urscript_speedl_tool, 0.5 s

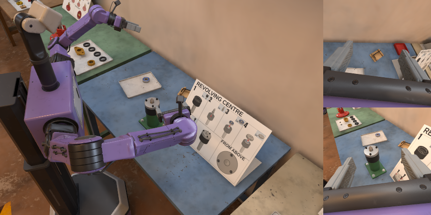R 25 772 769, -22 34 92, 96 -7 26, 94. L -138 717 1306, 92 39 5, 20 -35 -91, 94. Base. Camera 1883, -1 71 70, 100 1 0

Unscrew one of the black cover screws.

speedl(in_tool([-0.011, 0.000, 0.004, 0.00, 0.00, 0.00]), a=5) # right
rq_move(0) # right
speedl(in_tool([-0.010, -0.003, 0.005, 0.00, 0.00, 0.00]), a=5) # left
rq_move(0) # left
set_base([0.000, 0.000, 0.000])
